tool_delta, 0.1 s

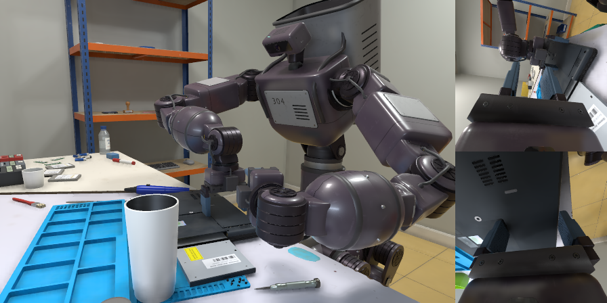R -4 290 792, 0 100 0, 92 0 38, 91. L 57 178 622, -14 0 99, -1 100 0, 40. Camera 334, 0 18 98, 100 -1 0

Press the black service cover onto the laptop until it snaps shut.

R502499492 L500500500500500500500
